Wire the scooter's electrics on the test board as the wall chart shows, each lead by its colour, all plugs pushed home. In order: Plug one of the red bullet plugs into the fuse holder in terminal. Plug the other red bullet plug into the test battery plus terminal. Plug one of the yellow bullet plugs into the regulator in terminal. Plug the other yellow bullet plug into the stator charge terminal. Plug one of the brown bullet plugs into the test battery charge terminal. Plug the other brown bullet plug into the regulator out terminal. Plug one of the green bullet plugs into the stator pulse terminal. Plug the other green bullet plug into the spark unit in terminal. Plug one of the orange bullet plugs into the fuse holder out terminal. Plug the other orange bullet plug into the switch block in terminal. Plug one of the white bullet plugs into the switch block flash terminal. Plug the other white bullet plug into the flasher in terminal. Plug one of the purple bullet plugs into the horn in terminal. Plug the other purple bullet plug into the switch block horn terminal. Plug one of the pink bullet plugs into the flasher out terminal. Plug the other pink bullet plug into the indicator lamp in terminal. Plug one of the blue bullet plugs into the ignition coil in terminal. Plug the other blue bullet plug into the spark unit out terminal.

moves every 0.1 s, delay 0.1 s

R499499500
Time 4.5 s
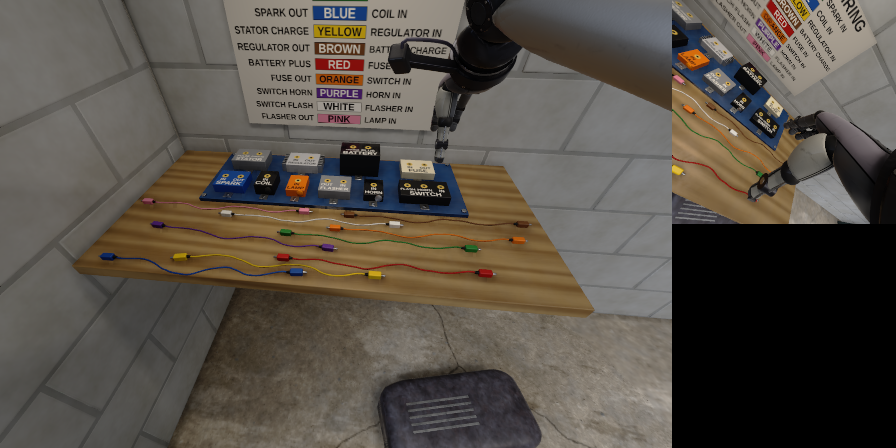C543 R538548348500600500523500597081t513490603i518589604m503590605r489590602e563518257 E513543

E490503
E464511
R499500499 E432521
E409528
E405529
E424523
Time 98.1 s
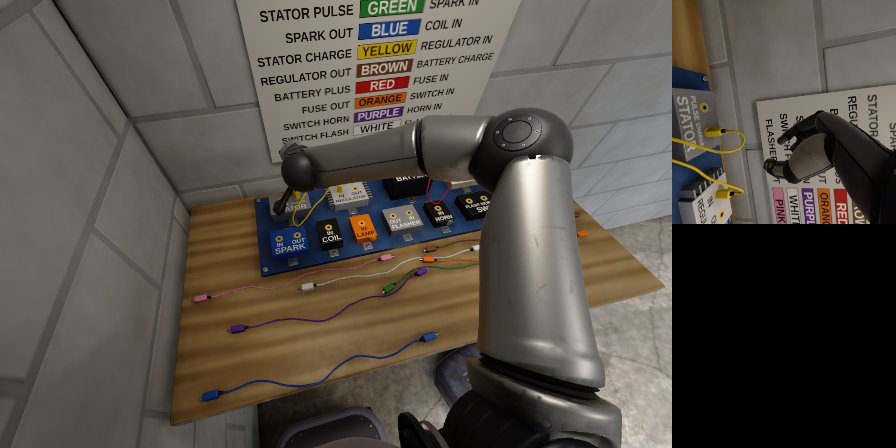C551 R482607376522583551441470575015t512520604i513559605m505536562r491534555e546545309 E486552

R563512482498498526500e588533471
R565515482497498525500
R567516483496497523500
R568517483494497521500
R569518483492497519500
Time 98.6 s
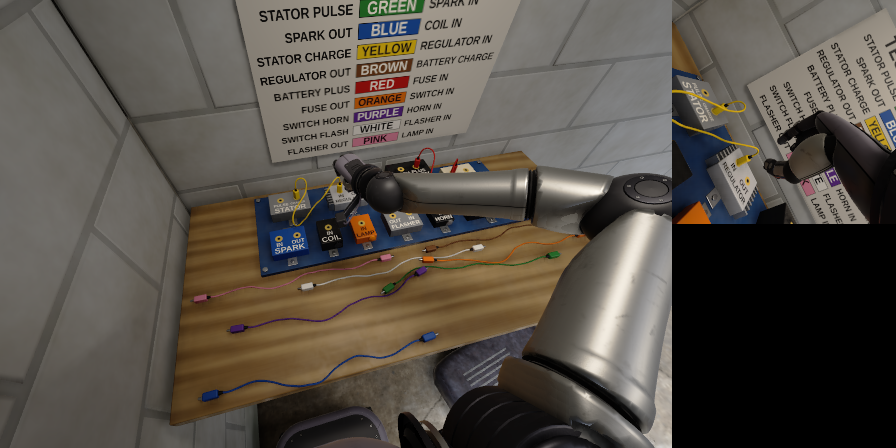C551 R506612370491587548452454575015t512520604i513559605m505536562r491534555e580557298 E486552

R567519483490497518500
R557517486490497515500
R545514489491498512500
R535511491492498509500
R530510492493498508500
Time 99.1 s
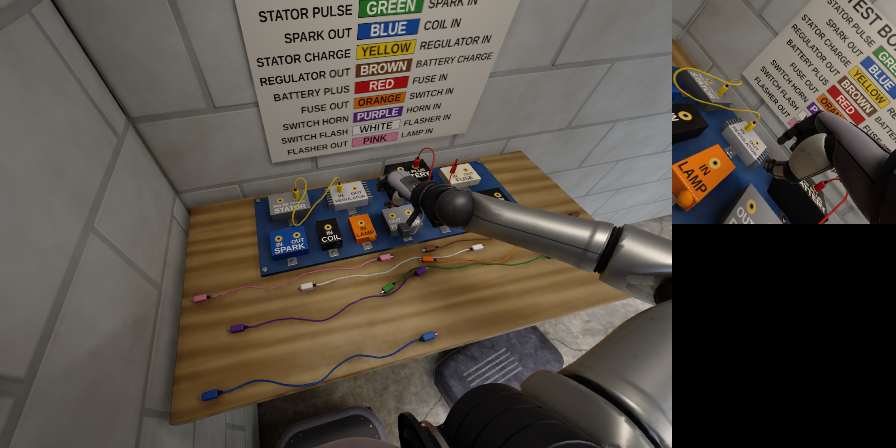C551 R528619364471588537459454579015t512520604i513559605m505536562r491534555e598568278 E486552

R526511493492498507500
R527510494492499507500e493459501
R531510495492500506500e482441511
R534509496492501506500e475439516
R540511494489501507500e469445521
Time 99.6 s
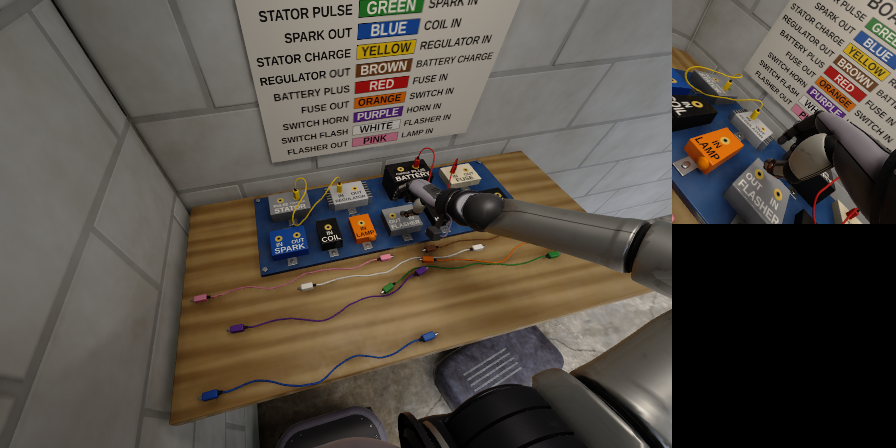C551 R539623361462589526461459582015t512520604i513559605m505536562r491534555e598560275 E486552

R546515491485500509500e466457525
R551519488480500511500
R554522487477500512500
R552524486474501513500
R549525487473501513500
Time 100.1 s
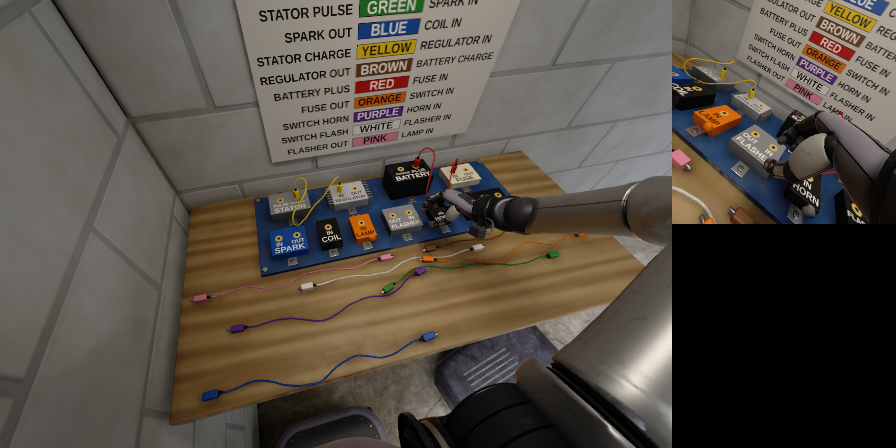C551 R558630357450586507467473590015t512520604i513559605m505536562r491534555e587544284 E486552

R541526487474502513500
R532528488477503512500
R521524490482503509500
R512517493
R505508496494502502500
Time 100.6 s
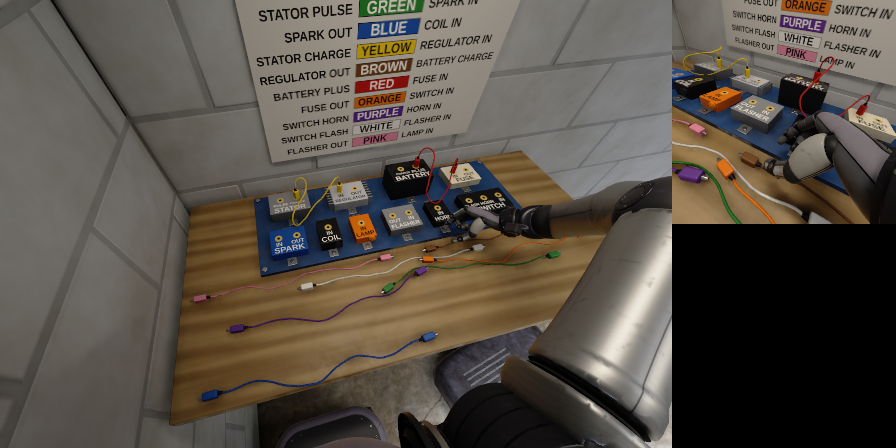C551 R571640352437576484472497596015t512520604i513559605m505536562r491534555e583554293 E486552

R501502498498501501500
hold
hold
hold
R487505497500501500500
R477511494500502500500
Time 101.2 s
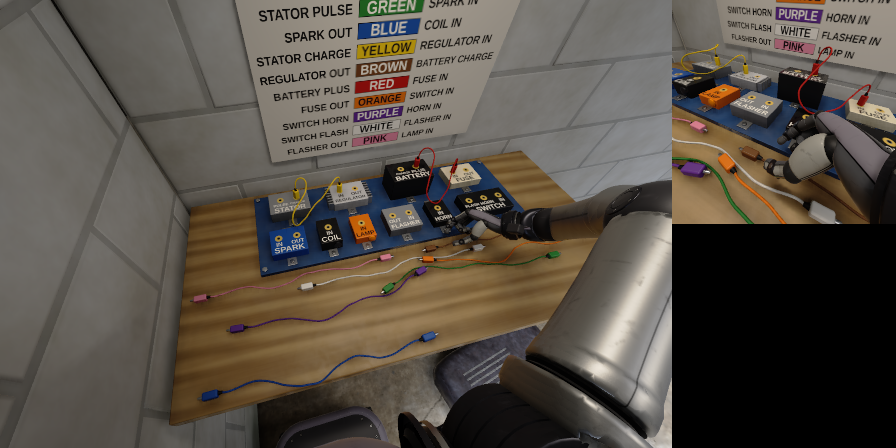C551 R572641352435574482473500596015t512520604i513559605m505536562r491534555e583556294 E486552

R471516492
R474519492
R482519494500501499500
R489517496
R494512498
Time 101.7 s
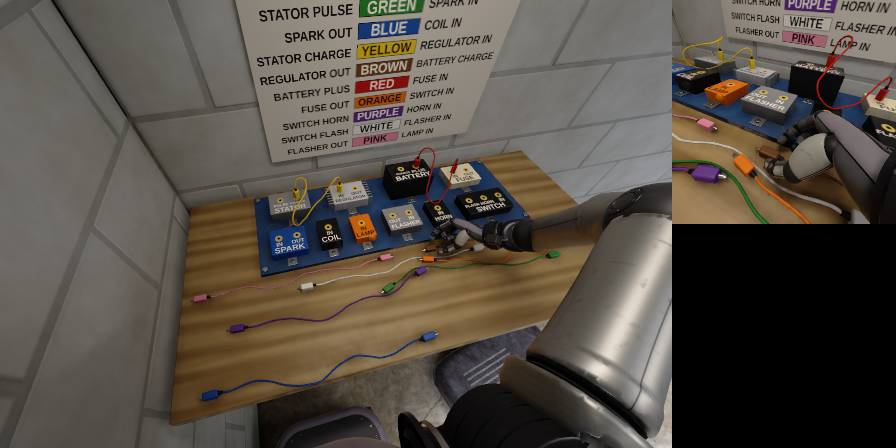C551 R563648350435574483475500597015t512520604i513559605m505536562r491534555e584557294 E486552

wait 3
Ri499501500
hold
Rt500503500i499497500
Rt500504500
Ri500496500
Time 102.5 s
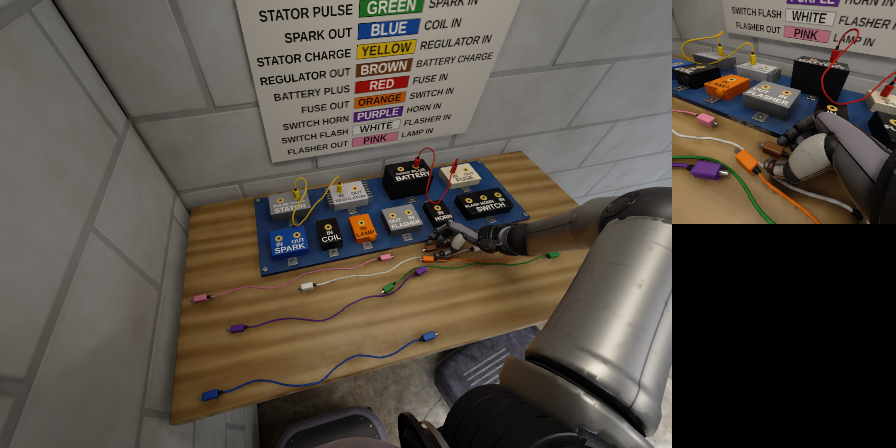C551 R562650349436575483475500597013t512521604i513557605m505536562r491534555e584559294 E486552

Rt500503500i500496500
Rt500503500i500496500
Rt500503500i501496500
Rt500503500i501495500
Rt500503500i500497500
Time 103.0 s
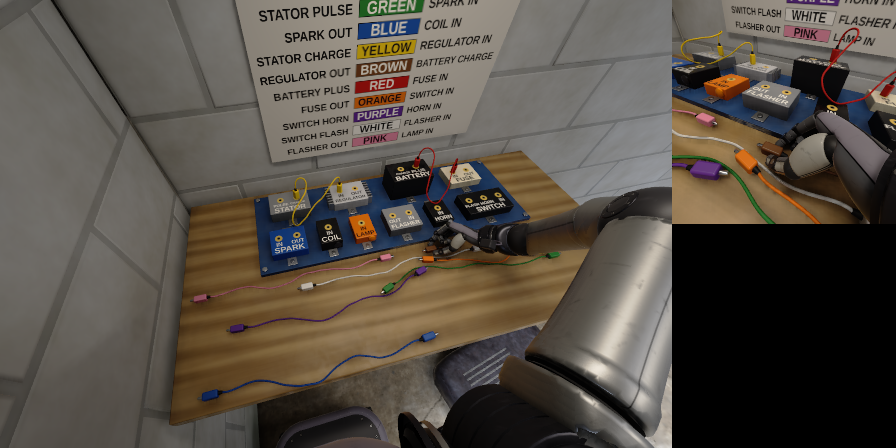C551 R562650349436575483475500597006t513525604i513552605m505536562r491534555e584559294 E486552

Ri500497499
Rt501507498i501493497m500500498r500500498
Rt501512496i502488495m500500497
Rr500500497
R499498499t500509498i501492498m500500497
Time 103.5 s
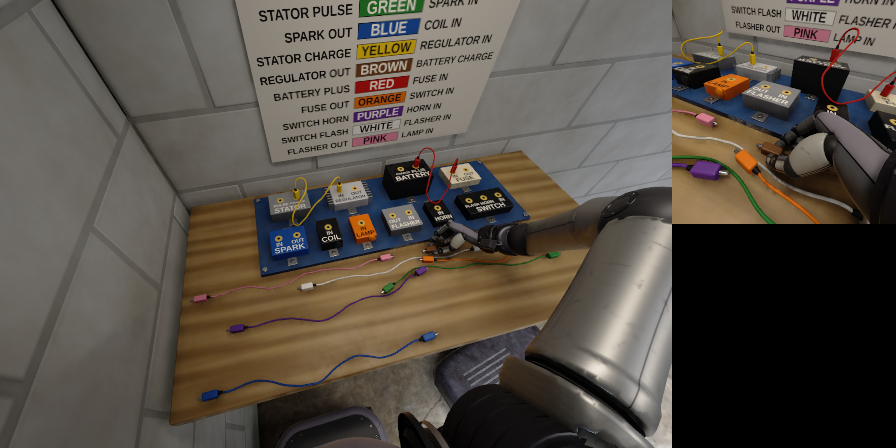C551 R562650349436575483475500597003t513527604i513549605m505536561r491534554e584559294 E486552

R499493499t500505499i501496499r500500498
R499487499i501495499m500500497r500500498
R499478499
R499472500m500500498r500501498
R499476499
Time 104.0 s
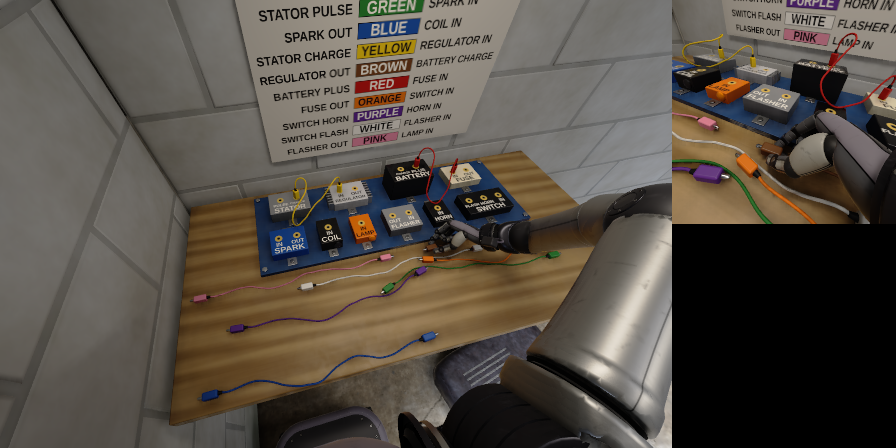C551 R562647349436575483475500597004t513527604i514549606m505537557r491534551e584556294 E486552

hold
hold
hold
hold
hold
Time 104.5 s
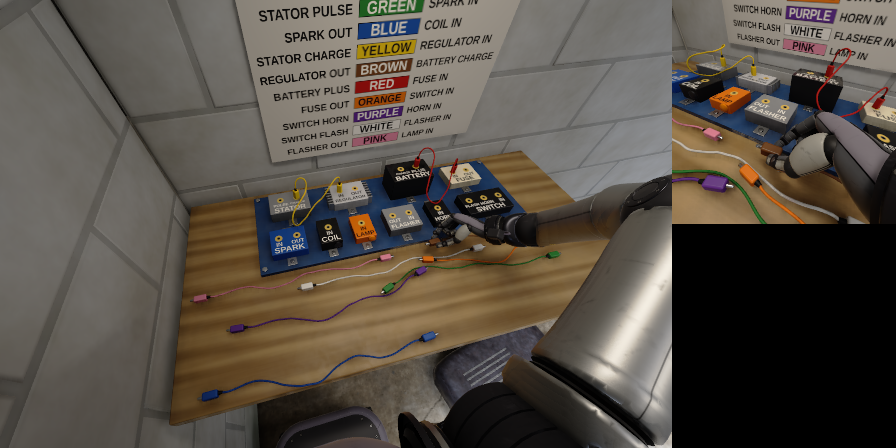C551 R562641349436575483475500597004t512527604i514549606m505537556r491535549e583552292 E486552

R500495495500490500500
R501491489500480500500
R502488481500471500500
R503487473500467500500
R505486465500466500500e492499507
R506486459500466500500t502507498i501493498m500501499r500501500
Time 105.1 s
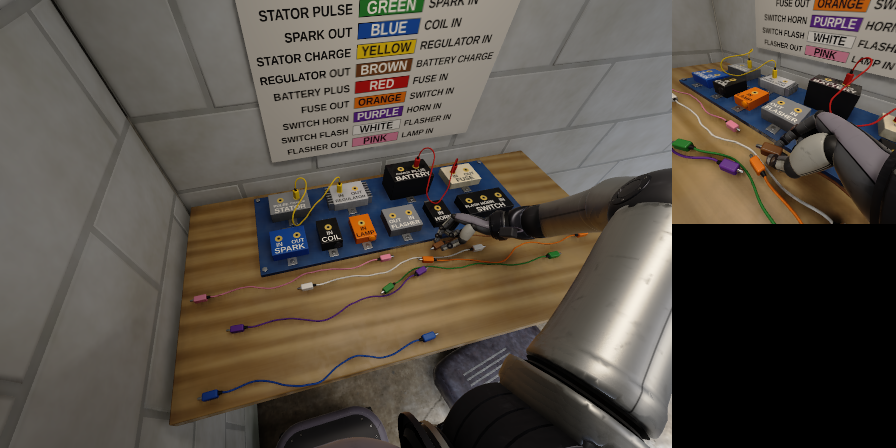C551 R563639344441575468452500588004t513527604i514549606m505537556r491535549e581552294 E486552

R507486455500466500500t502508497i501492497r500501499
R506486453500466500500t502509497i501491497m500501498
R507487451499466500500t501510497i501490496r500501498
R507487450499467500500t501512497i502489496m500500498
R507488449499467500500t501512496
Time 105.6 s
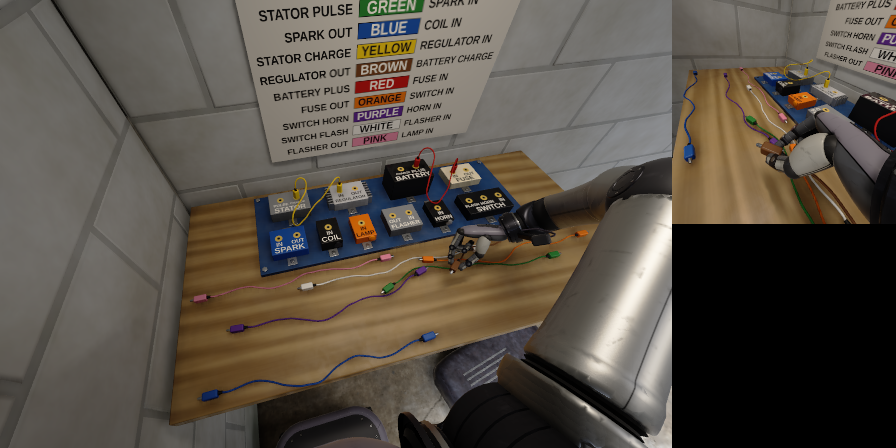C551 R566634329459575448421500562004t514527604i513549605m505538554r491536548e579549295 E486552

R507488447500467500500e489481499
R507488447500466500500
R506488446500466500500
R506489446499466500500
R507490445499467500500
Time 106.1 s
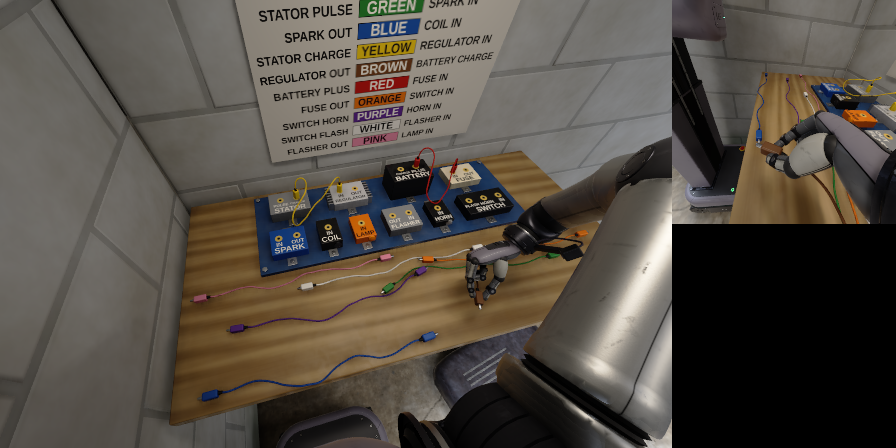C551 R570630307488575435402500518003t514527604i514549605m505538553r491536547e575541294 E486552

R507490445500467500500
R507491446500467500500
R506491446500466500500
R505492447500466500500
R505494449500466500500e476478495
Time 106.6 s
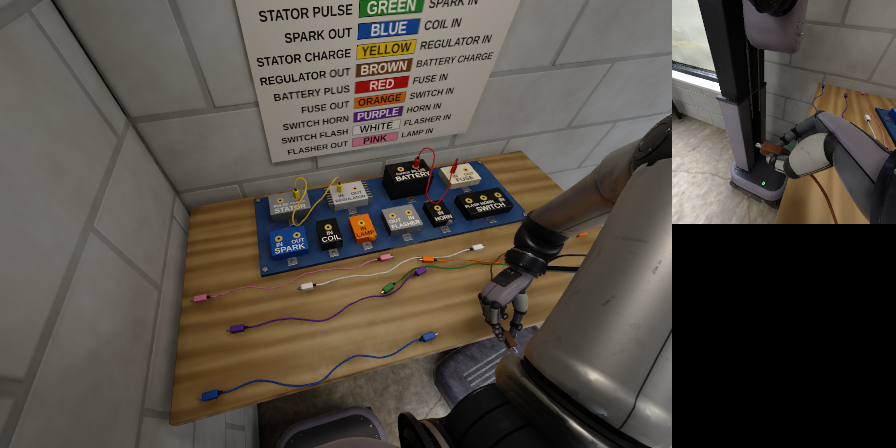C551 R575626286518575436403500474003t514527604i514549605m505538553r491536547e570532291 E486552

R505495452500467500500e474480497
R504499457500468500500
R503501464500471500500
R502502475500480500500
hold
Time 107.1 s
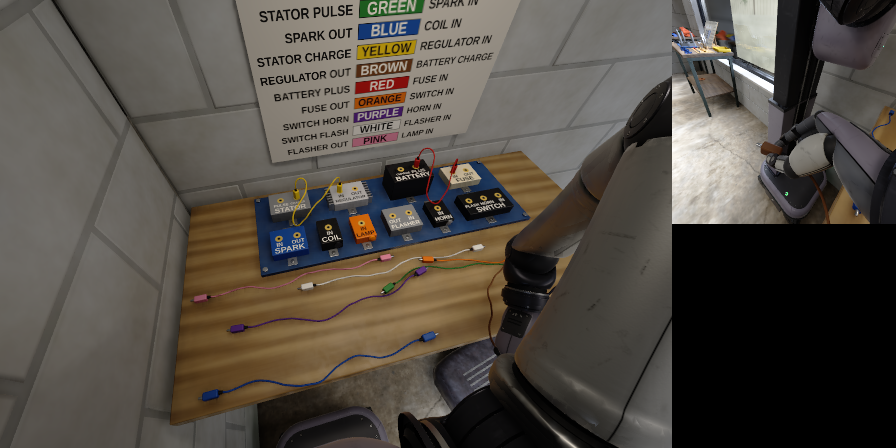C551 R578625269543574449423500436003t514527604i514549605m505538553r491536547e561525290 E486552

R500500494500495500500t500508498i501492497
Rt500505499i500496499
Rm500500501r500499501
Rm500500502
R498499501500501501500i501494498r500499502
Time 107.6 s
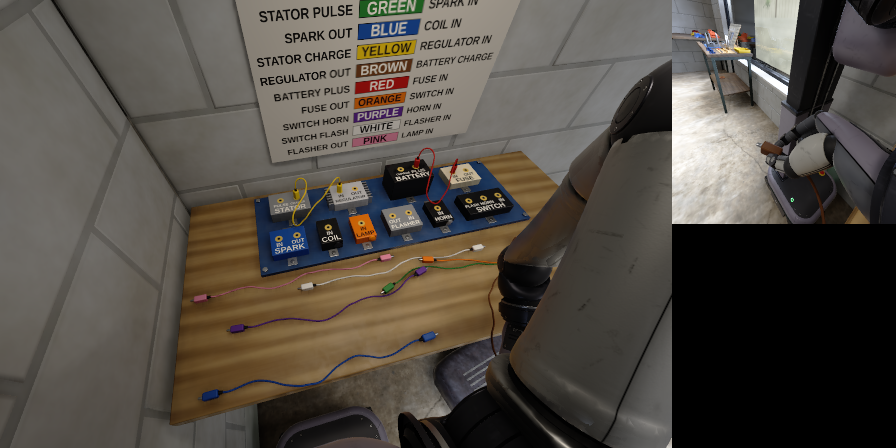C551 R578625265548574454430500428004t513527604i513550606m505538553r491536547e558524290 E486552

R497496511504506504500
R495492522509512508500
R493489536513518511500
R491487546515520512500
R488487553516521512500e517496482
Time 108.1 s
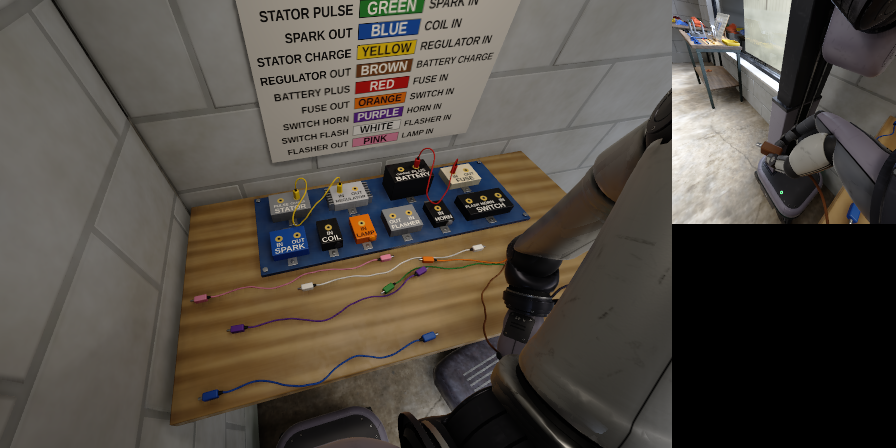C551 R577624269541579454426500433004t513527604i513549605m505538555r491535549e562522285 E486552

R487488559517521511500t500507498i501494498e510498489
R485488562518521510500t500508498i501492498r500500499e509501493
R485488563519521509500t500509497i501491497m500500499r500501499e506502497
R485489563519520508500t501510497i502489496r500501498e503502500
R485489564519520507500t501511496i502488495m500500498e503503502
